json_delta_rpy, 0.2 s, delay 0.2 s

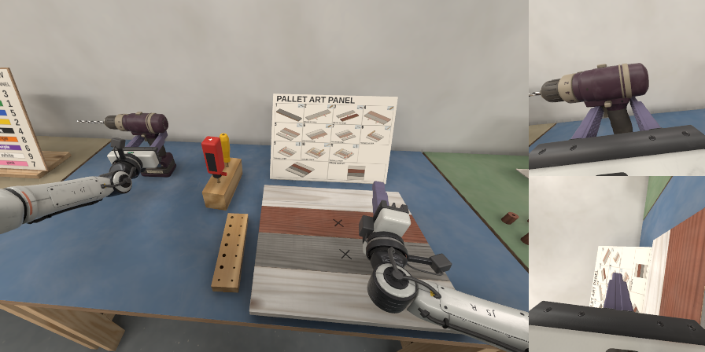R 550 -293 148, 95 -32 0, 0 0 -100, 0. L 818 386 153, 100 0 1, 0 -100 0, 59. Base. Head 0 40. Camera 155 0 517, 77 0 -64, 0 -100 0

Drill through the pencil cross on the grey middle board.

{"left": {"grip": 0.39}}
